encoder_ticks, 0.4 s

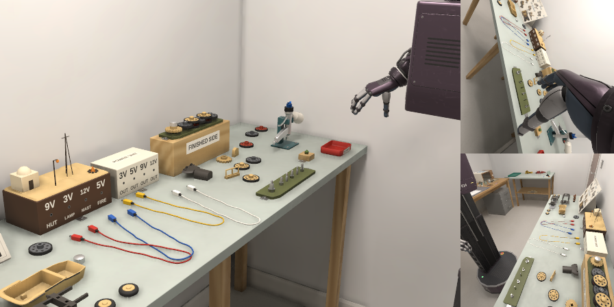R joints -2 105 -39 114 -12 9 72, 383 -363 255, 25 -7 -96, 67 73 12, 81, tips 13 -10 103, 18 89 104, 3 90 105, -11 90 102, -24 88 86. Torso joints 847. Base. Camera -312 1153 664, 60 -73 -32, -77 -64 2
2024,3240,1604,3347,1912,2148,2871,81,13,-10,103,18,89,104,3,90,105,-11,90,102,-24,88,86,847,0,0,2048

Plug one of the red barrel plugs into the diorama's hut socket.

2210,3105,1400,3364,1573,2351,2718,81,13,-10,103,18,89,104,3,90,105,-11,90,102,-24,88,86,847,0,0,2048
